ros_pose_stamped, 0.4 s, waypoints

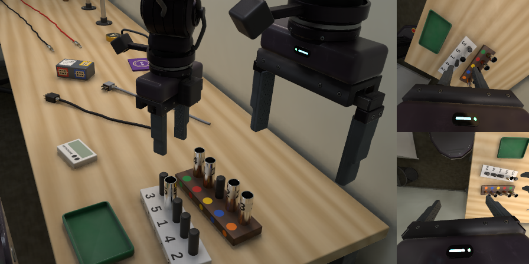R 438 68 284, 0 0 -100, 0 100 0, 110. L 432 309 164, 0 0 -100, 93 36 0, 46. Camera 129 -149 510, 53 67 -52, 80 -60 4
right_pose: {position: {x: 0.4379, y: 0.0685, z: 0.2844}, orientation: {x: 0.000, y: -1.000, z: 0.001, w: 0.001}}
right_gripper: {position: 0.1100}
left_pose: {position: {x: 0.4322, y: 0.3094, z: 0.1640}, orientation: {x: 0.565, y: 0.825, z: 0.000, w: 0.001}}
left_gripper: {position: 0.0460}

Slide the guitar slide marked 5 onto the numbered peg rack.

right_pose: {position: {x: 0.4383, y: 0.0686, z: 0.2839}, orientation: {x: 0.000, y: -1.000, z: 0.001, w: 0.001}}
left_pose: {position: {x: 0.4326, y: 0.3097, z: 0.1720}, orientation: {x: 0.565, y: 0.825, z: -0.001, w: -0.001}}
